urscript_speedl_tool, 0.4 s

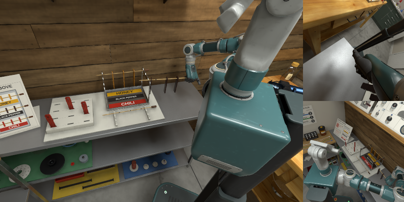R 290 619 890, -17 97 20, 43 25 -87, 0, tips 54 100 78, 23 47 56, 5 45 53, -12 42 47, -29 43 47. Base. Camera 760, 4 67 74, 100 -7 0

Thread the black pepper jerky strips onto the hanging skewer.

speedl(in_tool([-0.042, -0.064, 0.019, -0.02, -0.05, -0.19]), a=5)
rq_move(255)
set_thumb([0.000, 0.000, 0.000])
set_index([0.000, 0.000, 0.000])
set_middle([0.000, 0.000, 0.000])
set_ring([0.000, 0.000, 0.000])
set_little([0.000, 0.000, 0.000])
set_base([0.000, 0.000, 0.000])
